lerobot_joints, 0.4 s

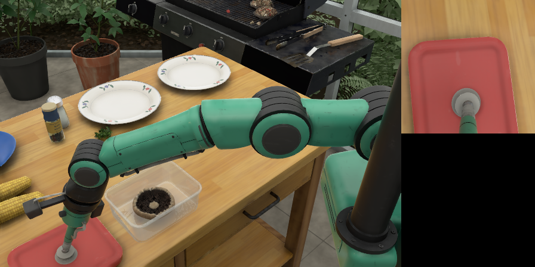R joints -93 84 -8 36 1 46 139, 14 718 17, -3 36 -93, 72 65 23, 0. Torso joints 766. Camera -497 395 733, 80 6 -60, 7 -100 0
{"j1.pos": -93.3, "j2.pos": 84.0, "j3.pos": -7.5, "j4.pos": 36.1, "j5.pos": 0.9, "j6.pos": 46.1, "j7.pos": 138.7, "grip.pos": 0, "t1.pos": 766.1}

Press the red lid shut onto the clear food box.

{"j1.pos": -93.2, "j2.pos": 80.0, "j3.pos": -6.5, "j4.pos": 40.0, "j5.pos": 1.3, "j6.pos": 44.0, "j7.pos": 138.4, "grip.pos": 0, "t1.pos": 766.1}
